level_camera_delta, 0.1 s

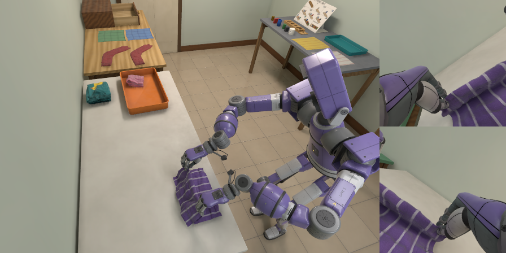R 33 939 641, -36 92 -12, -88 -39 -29, 0, tips 14 39 125, 21 51 126, 4 50 125, -12 48 122. L 95 941 438, -37 92 -12, 87 39 29, 0, tips 15 -39 125, 21 -51 126, 4 -50 124, -13 -47 122. Base. Camera 1034, 4 71 70, 100 -5 0

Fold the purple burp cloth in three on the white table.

R514507505499500505500t505535482i498478489m501490494r500501500 L515507505499500504500t504465482i497522490m500508496r500500500 B500500500
